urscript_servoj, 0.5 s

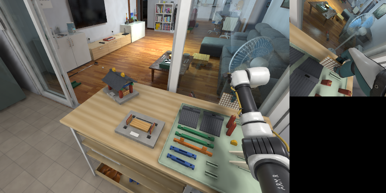R joints 46 46 62 21 -78 19, 522 -661 173, -1 -1 -100, 75 -67 0, 1, tips 15 38 124, 24 54 125, 6 53 125, -10 41 57, -22 41 52. Torso joints 354. Base. Camera 92 -30 630, 77 -22 -60, -27 -96 0
servoj([0.8073, 0.8114, 1.0906, 0.3708, -1.3659, 0.3282])
rq_move(253)
set_thumb([0.015, 0.038, 0.124])
set_index([0.024, 0.054, 0.125])
set_middle([0.006, 0.053, 0.125])
set_ring([-0.010, 0.041, 0.057])
set_little([-0.022, 0.041, 0.052])
set_torso([0.354])
set_base([0.000, 0.000, 0.0000])

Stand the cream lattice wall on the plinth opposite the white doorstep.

servoj([0.8339, 0.5554, 1.1863, 0.1048, -1.4570, 0.4428])
rq_move(255)
set_thumb([0.017, 0.057, 0.116])
set_index([0.022, 0.045, 0.121])
set_middle([0.005, 0.044, 0.120])
set_ring([-0.010, 0.042, 0.057])
set_little([-0.022, 0.042, 0.051])
set_base([0.000, 0.000, -0.0001])
